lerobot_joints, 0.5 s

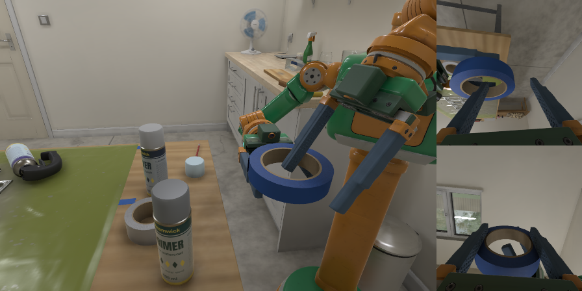R joints 12 41 -10 124 70 -31 -18, 459 -84 992, 73 68 -2, -68 73 0, 80. L joints 112 6 -83 70 88 -79 35, 474 -51 1026, 47 -28 -84, 52 85 1, 80. Torso joints 714. Camera 749 9 1199, -72 -54 -45, -60 80 1
{"right_j1.pos": 11.5, "right_j2.pos": 40.9, "right_j3.pos": -10.0, "right_j4.pos": 123.6, "right_j5.pos": 69.5, "right_j6.pos": -31.2, "right_j7.pos": -17.7, "right_grip.pos": 100, "left_j1.pos": 111.9, "left_j2.pos": 6.4, "left_j3.pos": -82.8, "left_j4.pos": 70.4, "left_j5.pos": 88.4, "left_j6.pos": -79.1, "left_j7.pos": 35.5, "left_grip.pos": 100, "t1.pos": 714.4}

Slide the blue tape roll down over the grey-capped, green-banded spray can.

{"right_j1.pos": 11.3, "right_j2.pos": 40.4, "right_j3.pos": -9.3, "right_j4.pos": 124.1, "right_j5.pos": 67.5, "right_j6.pos": -31.8, "right_j7.pos": -15.9, "right_grip.pos": 100, "left_j1.pos": 118.9, "left_j2.pos": 9.0, "left_j3.pos": -79.8, "left_j4.pos": 71.9, "left_j5.pos": 94.0, "left_j6.pos": -85.0, "left_j7.pos": 35.6, "left_grip.pos": 100, "t1.pos": 713.3}
